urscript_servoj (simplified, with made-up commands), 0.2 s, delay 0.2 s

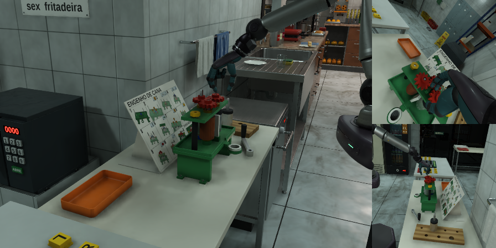R joints 61 22 40 101 4 28 -31, 539 -183 1062, 0 -1 -100, 100 2 0, 36, tips 15 21 125, 24 72 125, 6 72 125, -10 40 66, -21 39 59. Torso joints 692. Base. Camera 591 1088 1380, 6 -94 -34, -100 -7 1
servoj([1.0584, 0.3894, 0.6993, 1.7598, 0.0654, 0.4927, -0.5385])
rq_move(160)
set_thumb([0.015, 0.021, 0.125])
set_index([0.024, 0.072, 0.125])
set_middle([0.006, 0.072, 0.125])
set_ring([-0.010, 0.040, 0.066])
set_little([-0.021, 0.039, 0.059])
set_torso([0.692])
set_base([0.000, 0.000, 0.0000])

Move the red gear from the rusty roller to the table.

servoj([0.8196, 0.4662, 0.5718, 1.6706, -0.0500, 0.4544, -0.3421])
set_middle([0.006, 0.073, 0.125])
set_little([-0.021, 0.040, 0.059])
set_base([0.000, 0.000, 0.0001])
